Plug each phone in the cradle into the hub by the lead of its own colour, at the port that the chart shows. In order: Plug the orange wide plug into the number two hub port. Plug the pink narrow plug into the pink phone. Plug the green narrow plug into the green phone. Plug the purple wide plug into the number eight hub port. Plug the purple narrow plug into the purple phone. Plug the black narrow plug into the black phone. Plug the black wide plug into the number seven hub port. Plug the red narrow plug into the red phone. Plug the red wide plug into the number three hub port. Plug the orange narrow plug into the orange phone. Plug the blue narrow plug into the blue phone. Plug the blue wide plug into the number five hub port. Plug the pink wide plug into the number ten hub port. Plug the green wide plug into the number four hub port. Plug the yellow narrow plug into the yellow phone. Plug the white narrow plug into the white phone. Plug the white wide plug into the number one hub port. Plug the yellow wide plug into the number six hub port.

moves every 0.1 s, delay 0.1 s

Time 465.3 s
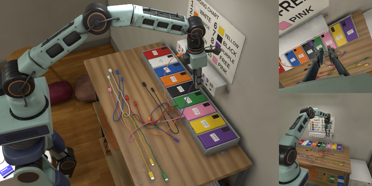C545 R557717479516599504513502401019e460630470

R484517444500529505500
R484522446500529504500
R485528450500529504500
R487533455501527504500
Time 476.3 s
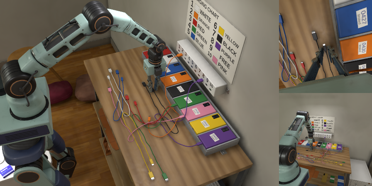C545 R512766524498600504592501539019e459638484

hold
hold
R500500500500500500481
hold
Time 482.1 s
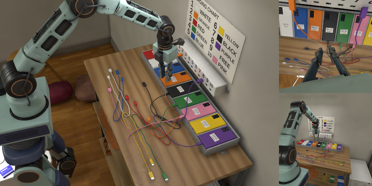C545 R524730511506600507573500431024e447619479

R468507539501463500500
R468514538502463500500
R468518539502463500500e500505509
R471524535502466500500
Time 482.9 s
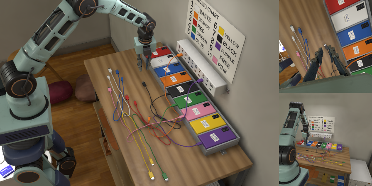C545 R500744539496599513596500527024e448623484

R500520501501495500500
R500513500
R500506500
hold
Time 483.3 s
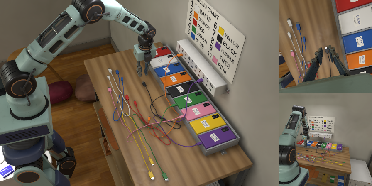C545 R499753540494599513593501536024e452628485

hold
R502508494500499500500
R504516488
R505520486500499500500
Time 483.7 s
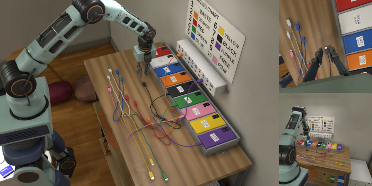C545 R500755539494599513593500537024e453629485

R505519488501499500500
R502519493
R502517497
R500509501
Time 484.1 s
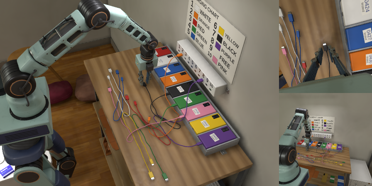C545 R501763534494599514593500538024e457634483

R500502501
hold
hold
R500500500500500500476
hold
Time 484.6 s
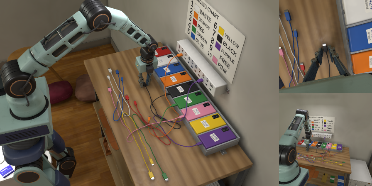C545 R501766534494599514593500538024e457635483

hold
hold
hold
hold
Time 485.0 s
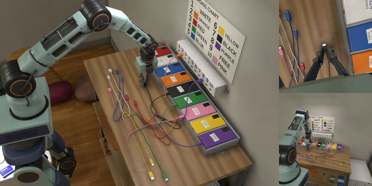C545 R501766534494599514593500538015e457635483

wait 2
R500488500
R500474500500502500500
R500460499500509500500
R501452498500517500500
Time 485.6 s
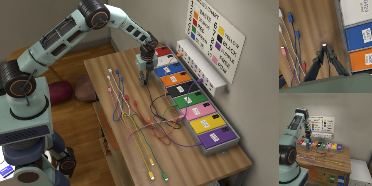C545 R502760534495599514593500537015e456631482

R508445493500525500500
R517445486500531501500
R530454476501536501500
R541464468501539501500e493491494
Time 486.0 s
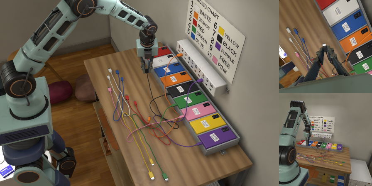C545 R505738531500599516600500502015e446618479

R547472463501541501500
R549475462500541500500
R549477461500540499500
R547480463500537499500
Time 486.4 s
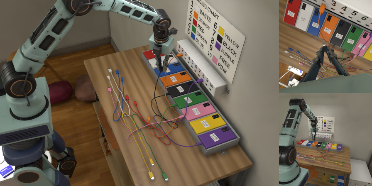C545 R525724516508599514583501444015e446616477

R545490468500532499500
R542503476500526499500
R534516491500518499500
R527521503500512499500
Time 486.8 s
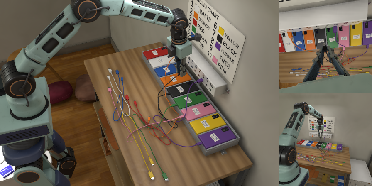C545 R542719503513599509551501414015e453624476

R521516508500506499500
R516506507
R509501503
hold
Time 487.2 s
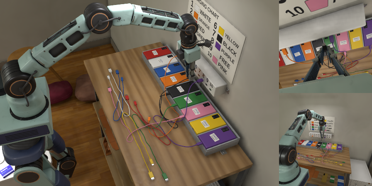C545 R554726504515599507536501407015e461636478

R500500501500500499500
hold
hold
R506500502
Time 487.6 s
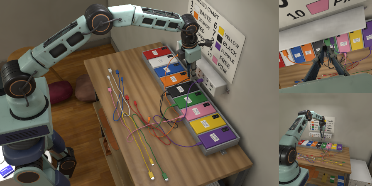C545 R555726504516598507536501407015e461637479

R510500504
R509501504
R508501504
R507500503
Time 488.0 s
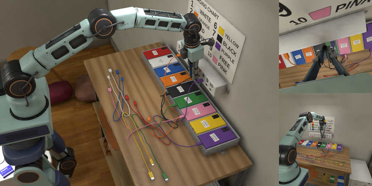C545 R558726505516599507536501407015e463642479

R507500503
hold
R505500502
hold
